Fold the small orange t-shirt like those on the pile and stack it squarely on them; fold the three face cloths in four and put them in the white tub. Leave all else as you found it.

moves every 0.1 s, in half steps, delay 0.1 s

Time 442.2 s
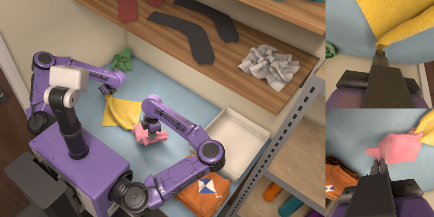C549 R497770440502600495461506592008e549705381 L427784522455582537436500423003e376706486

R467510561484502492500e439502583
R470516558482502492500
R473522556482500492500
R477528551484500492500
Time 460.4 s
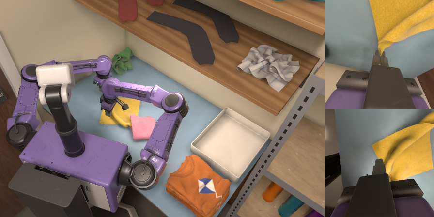C549 R439780475482598506532501595000e518705431 L426785524486599508449500414003e366714473

R464570501e472540520
R477560499
R487546500
hold
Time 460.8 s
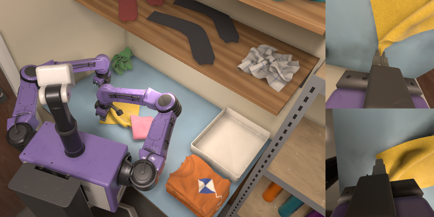C549 R433790475481598506531500595000e514710434 L426785524488599507450500413003e365714473

R498514499
hold
hold
hold
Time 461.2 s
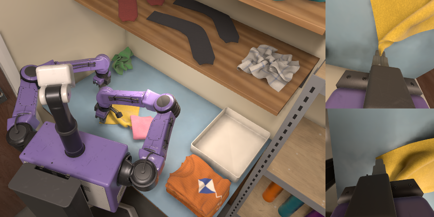C549 R433792475481598507531500595000e514711434 L426785524488599507450500413003e365714473

hold
R500500500
R500502500
hold
R500504500
hold
R498504499
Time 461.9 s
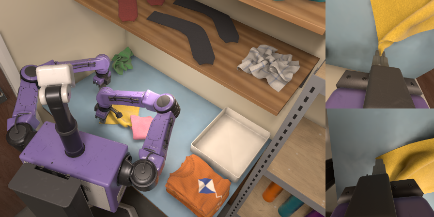C549 R433793475481598507531500595000e513711434 L426785524488599507450500413003e365714473

R492504499
R484504499
R479500499
R475500500
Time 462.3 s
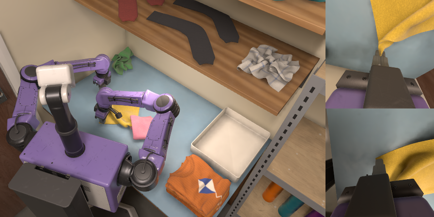C549 R431793475481598507531500595000e512711435 L426785524488599507450500413003e365714473

R475498500
R477498501
R475498500
R477498501
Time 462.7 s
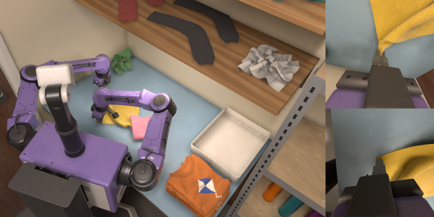C549 R427793475481598506531500595000e508711435 L426785524488599507450500413003e365714473

R475498500
R475500500
R475500500
R477500501
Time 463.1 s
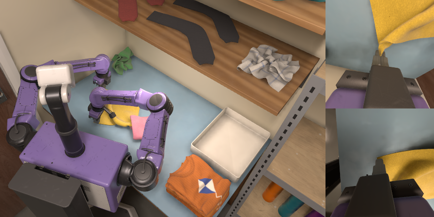C549 R424793475481598507531500595000e505711436 L426785524488599507450500413003e365714473

R484500499
hold
hold
hold
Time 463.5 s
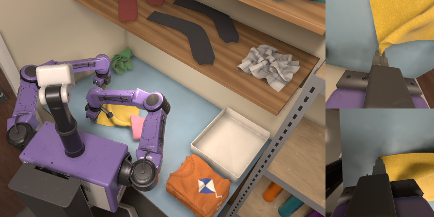C549 R421793475481598507531500595000e503711436 L426785524488599507450500413003e365714473

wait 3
R500502500
hold
R496504499
R489504494
R484502492
R482500490
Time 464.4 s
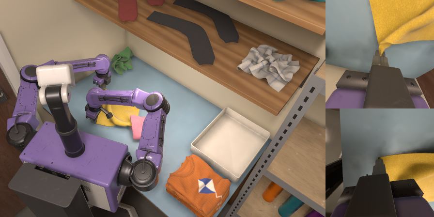C549 R420793474481598507531500595000e502711436 L426785524488599507450500413003e365714473

R480500489
R480500489
R480500489
R480500489
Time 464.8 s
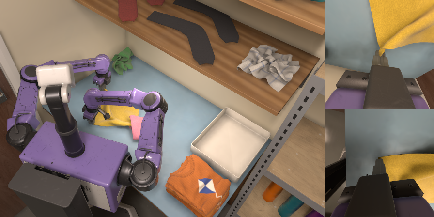C549 R417793473481598507531500595000e500711437 L426785524488599507450500413003e365714473

R481500487
R481500487
R481500487
R480500489
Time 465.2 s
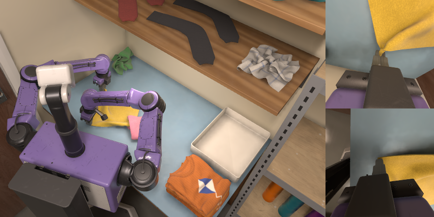C549 R414793471481598507531500595000e498710437 L426785524488599507450500413003e365714473

R484500490
R489500494
hold
hold
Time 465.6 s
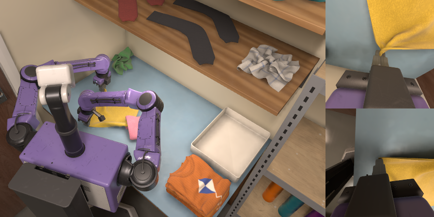C549 R412793469481598507531500595000e496710437 L426785524488599507450500413003e365714473

R498500499
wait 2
R501490498
R503478499499498502510
R507456498499498502507
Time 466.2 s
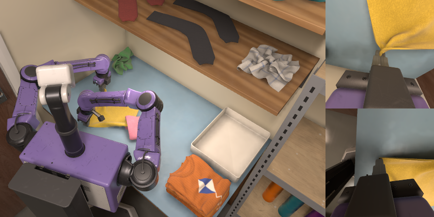C549 R412792469480598506531500595006e496709437 L426785525488599507450500413003e365714473

R515440501500498500503
R528430503499498497500e529466489
R546428507497494495510e538468487
R568432517498492493500e551474486
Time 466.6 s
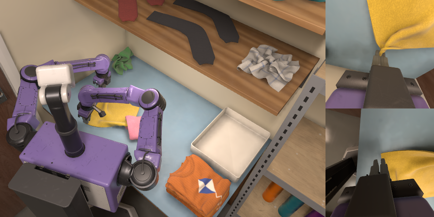C549 R416782470481598506529500596014e500704435 L426785524488599507450500413003e365714473

R589436525496492492505
R604442535497492491500
R614450543497490491505
R619460548497490491500e563496481
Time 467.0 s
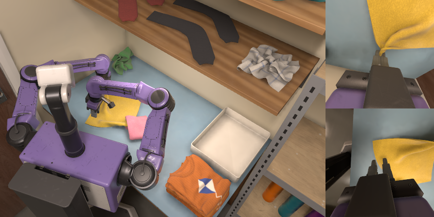C549 R430773474485599504525500597024e510701432 L426785524488599507450500413003e365714473

R619470555497490491503e558504484
R612482556497492491500e546510488
R605492558497492489500e532512492
R600500561497492489500
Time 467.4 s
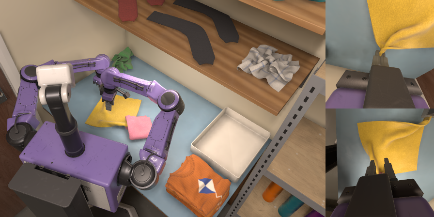C549 R448769483489599502520500598027e518702430 L426785524488599507450500413003e365714473

R597502564497492489505
R595506568499494489500
R595512570499494489500
R587516567499494489500e496530511
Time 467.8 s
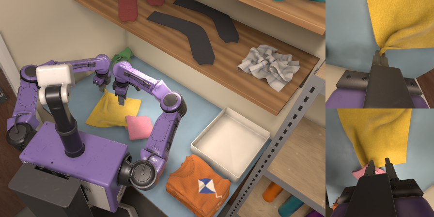C549 R463770494495600501516500599032e520704430 L426785524488599507450500413003e365714473

R576516563499494491500
R559516549
R542512537499498496503
R525508521
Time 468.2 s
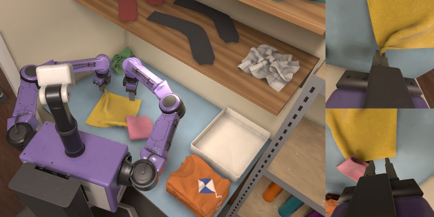C549 R473772502498600499513501599035e518709432 L426785525488599507450500413003e365714473

R511504510
hold
hold
hold
R502506507
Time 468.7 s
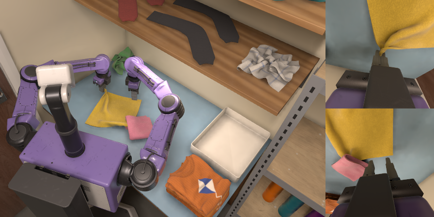C549 R474773504499600499513501599035e518709432 L426785524488599507450500413003e365714473

R504514514501502498497
R506530527501506498500
R508544539503508499500
R509556541503510499500
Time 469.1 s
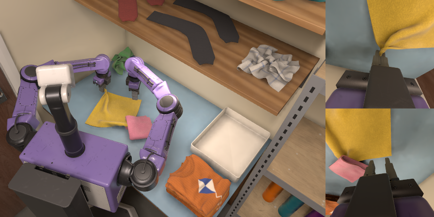C549 R475776507500600500516500599032e515712434 L426785524488599507450500413003e365714473

R511566537503510499500
R507570530
R506570521
R504560514
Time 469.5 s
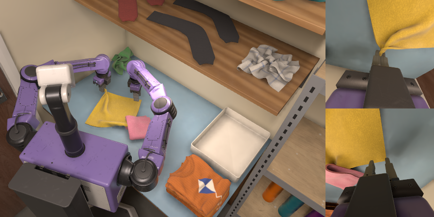C549 R477787512500600500520500598032e510719436 L426785525488599507450500413003e365714473

R502544507e495532503
R501528503
hold
hold
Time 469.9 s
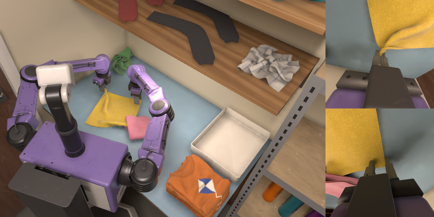C549 R477792513500600500520499598032e509723437 L426785525488599507450500413003e365714473

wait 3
R500502500
R500504500
R500506500
R500508500
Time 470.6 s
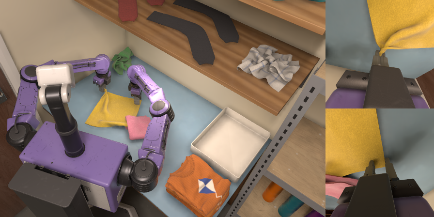C549 R477793513500600501520499598032e509723437 L426785524488599507450500413003e365714473

R500508500
R500510500
hold
hold
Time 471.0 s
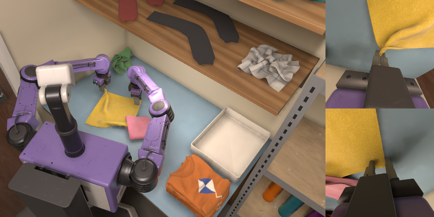C549 R477794513500600501520499598032e508724437 L426784524488599507450500413003e365714473

R500506500
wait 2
R500506500500500500494
R499506497
R499506496500500500496
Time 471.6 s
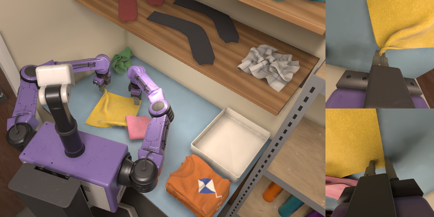C549 R477794513500600501520499598026e508724437 L426785524488599507450500413003e365714473

R498506493
R498506493500500500495
R499506491
R499506491500500500496
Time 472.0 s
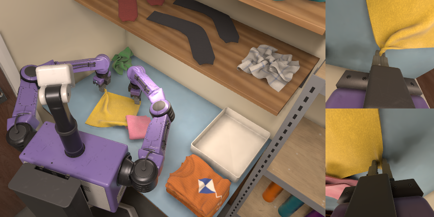C549 R476794512500600501520499598017e510723437 L426785524488599507450500413003e365714473

R499506491
R499508491500500500496
R499506491
R498506493498500499497
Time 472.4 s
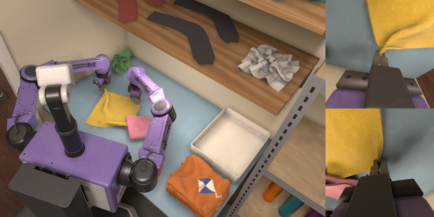C549 R476794511500600501520499598009e511722436 L426784524488599507450500413003e365714473

R499506491
hold
hold
R499506496
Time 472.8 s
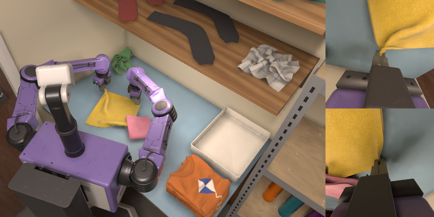C549 R476794510501600501520499598005e512722436 L426785524488599507450500413003e365714473

R499506497500500500490
hold
hold
hold
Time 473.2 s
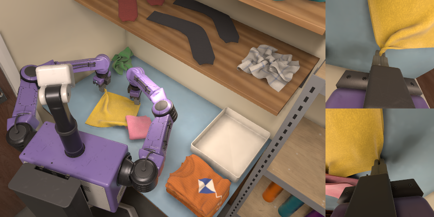C549 R476794510501600501520499598004e512721436 L426784524488599507450500413003e365714473

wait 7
R499500496499500502500 L500498500500496500500
R499492496499502504500 L499494497500490500500
R499478491 L496488492500480500500
R498460487500502506500 L494480487500472500500
R496444480499504508500 L492474478500462500500e491482495
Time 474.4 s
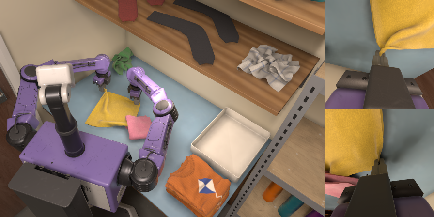C549 R476792509499600501521500598004e514720435 L426784524488599506456500410003e365712473

R494434475501504511500 L491466472500458500500
R492432468501504511500 L489462463499466502500
R492432461501502509500 L486456460499476504500
R490432454501502509500e547460472 L486452449501488504500
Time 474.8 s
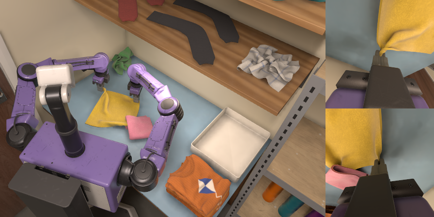C549 R475782506494600501523500597004e520713432 L424778520486599504474500403003e363708471

R488434447501500509500 L486448442500494506500
R486442442501500511500 L486450436500498506500
R487452439501500511500 L485458432500500506500e468468481
R487468439501500511500 L484472429500500506500e470476484
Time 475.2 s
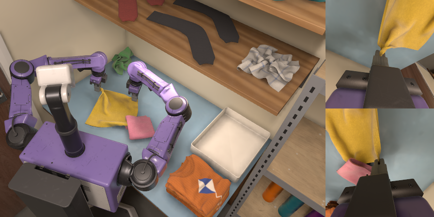C549 R473773498489599503523500597004e528707427 L422771511484599504477500403003e358702468

R486480441501500509500 L484488429500500506500
R484492442501500509500 L483502431500500506500
R486500442 L483516431499500508500
R487506445500500506500e534502475 L484524435500500506500
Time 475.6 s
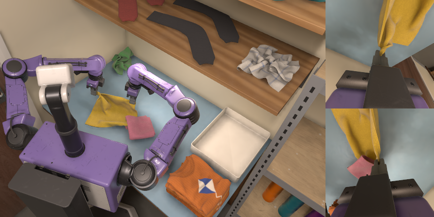C549 R471769488485599504523500597004e534704422 L420769500480598505477500403003e354699466

R489508452500500506500 L486530441500500506500
R492508461 L488528454
R492506474501500504500 L494522468501500504500
R497504484 L496514482
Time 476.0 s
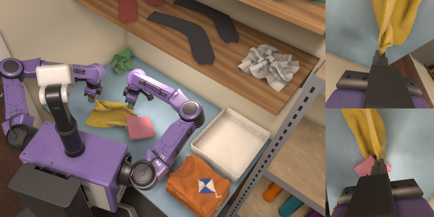C549 R469770481482598504523500597004e538705419 L417773491477597505477500403003e352699465

hold
hold
hold
hold
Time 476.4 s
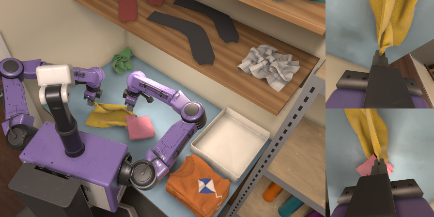C549 R469771480481598504523500597004e539705419 L417774489476597506477500403003e352699465

hold
R499498502 L501494503500496500500
R501496504 L501486504501492498500
R501492509500498500500 L501472511503486497500e496492494
R503488511 L501460515503482497500e496488492
R503486516 L503452522504476495500
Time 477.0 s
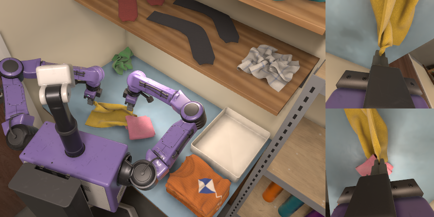C549 R469770480481598504523501597004e538705419 L417772490477597505481501402003e352697464

R503486518 L504452527506472496500
R504488520 L504460531506468494500
R503492522501500498500 L505474535506466494500
R505496523 L506486538508462496500
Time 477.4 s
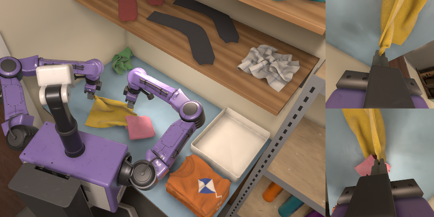C549 R470768483481598504523501597004e537704420 L418765494479598505496504400003e352694463

R505500523 L506498540509460497500
R504504520 L506506540509460497500e518502508
R504506518 L507512536509464499500
R504506514 L505514529507472498500
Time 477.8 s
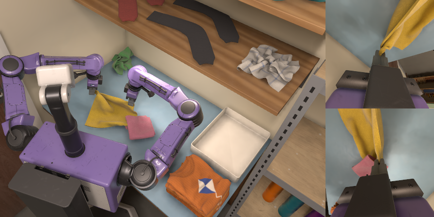C549 R470768487482598504523500597004e535705422 L419764501480598505517508402003e355694464

R503506509 L503514522504480499500
hold
hold
hold
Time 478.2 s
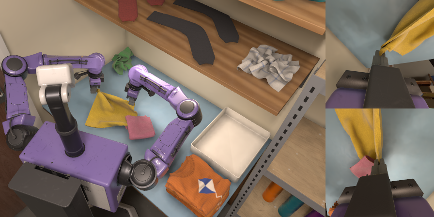C549 R471769488482598504523500597004e535705422 L419766504480598504528510404003e357694465

hold
hold
R501502504 L501504504500502500500
R503504511 L503508509499506497500
R505510523499500497500 L506516521497512497500
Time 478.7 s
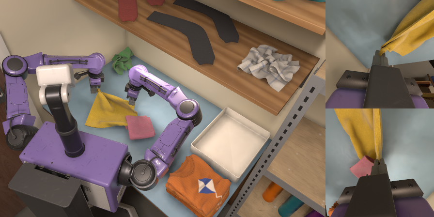C549 R471769489482598504523500597004e534705422 L419767505480598505527510404003e357695465

R508516532499500496500 L508524532495518496500
R509524541498500493500 L509534541495526496500
R512530546499500491500e468524527 L511542548493532496500
R513534549499500491500 L511546550494534494500
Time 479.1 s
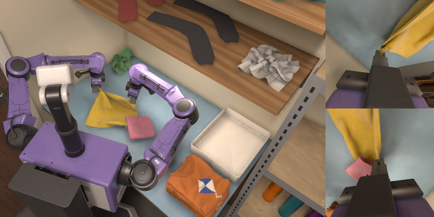C549 R472773494485599503523501597004e530707426 L421771510482598504515506401003e359699468

R513538549501500492500 L513552551494536492500
R513546551501500492500 L513558551494536492500
R511552548 L513564551494538492500e516560520
R510554546500500494500 L512564546494538492500e515560518
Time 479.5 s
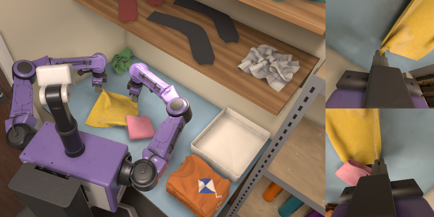C549 R474779502489599502523500597004e524712430 L423780518487599503496502400003e362707471

R509548537 L509558541494536492520
R506534525 L507538530496528492500
R504518514501500498500 L504518520498520493517
R503508505501500498500 L500494513
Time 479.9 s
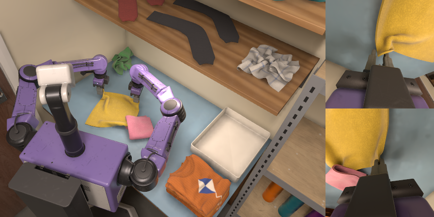C549 R475785507491600502523500597004e520717433 L424787524491600501480500402032e364714473

L501478511499506496500
L501460511499502496500
L501450511499500496500
L502450507499500496500
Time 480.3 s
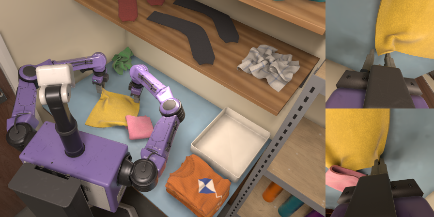C549 R475786507491600502523500597004e519717433 L424783526494600501478500403032e363713472

L503458505499500496503
hold
hold
L500496500500500500500
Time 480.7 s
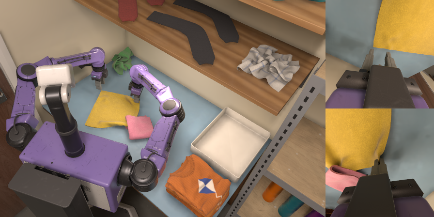C549 R475786507491600502523500597004e519717433 L424778526496600501477500403035e363710472

L500498500
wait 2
L500508500
L502518501499498497497
L504538501497498495500e497524503
